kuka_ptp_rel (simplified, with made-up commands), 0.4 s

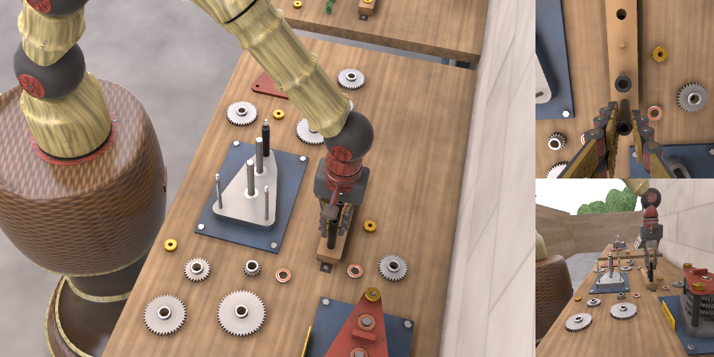R joints 24 20 29 90 1 41 -95, 561 -237 951, 0 1 -100, 94 -34 0, 15. Torso joints 263. Camera 385 -898 2018, 4 59 -80, 100 -6 0

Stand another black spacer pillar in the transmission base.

PTP_REL {A1 0.02, A2 -2.73, A3 -1.38, A4 0.83, A5 -0.05, A6 3.25, A7 0.04}
GRIP(0.0)
